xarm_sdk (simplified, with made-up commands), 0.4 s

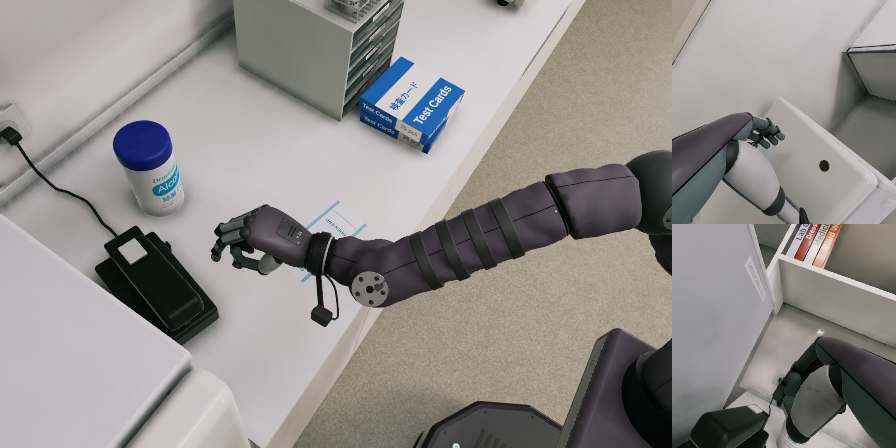R 794 141 1075, 67 33 -66, 69 5 73, 0, tips 22 47 89, 15 42 141, 6 35 80, -9 32 71, -22 32 63. L 468 370 1261, 98 6 -19, 3 -98 -17, 114, tips 15 24 137, 21 -109 141, 4 -109 141, -13 -110 136, -28 -111 118. Camera 494 388 1791, 22 -48 -85, -83 -55 9
right.set_servo_cartesian([794.5, 141.5, 1074.8, 132.3, -11.1, 106.3])
right.set_gripper_position(0)
right.move_thumb(21.8, 46.8, 89.4)
right.move_index(15.5, 42.5, 140.9)
right.move_middle(6.4, 35.3, 79.9)
right.move_ring(-8.8, 31.7, 70.6)
right.move_little(-22.1, 31.5, 62.8)
left.set_servo_cartesian([468.5, 369.7, 1260.6, -137.3, -75.3, -39.9])
left.set_gripper_position(850)
left.move_thumb(15.0, 24.4, 137.4)
left.move_index(21.1, -109.3, 140.6)
left.move_middle(4.0, -109.3, 140.5)
left.move_ring(-12.6, -110.0, 135.9)
left.move_little(-28.0, -111.1, 118.1)

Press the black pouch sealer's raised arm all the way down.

right.set_servo_cartesian([831.8, 192.1, 1023.3, 125.9, -4.0, 109.6])
right.move_thumb(22.0, 47.1, 90.0)
right.move_index(15.2, 43.0, 140.9)
right.move_middle(6.2, 35.0, 80.2)
right.move_ring(-8.8, 31.7, 70.5)
right.move_little(-22.3, 31.4, 62.6)
left.set_servo_cartesian([468.6, 369.7, 1260.5, -136.9, -75.3, -40.3])
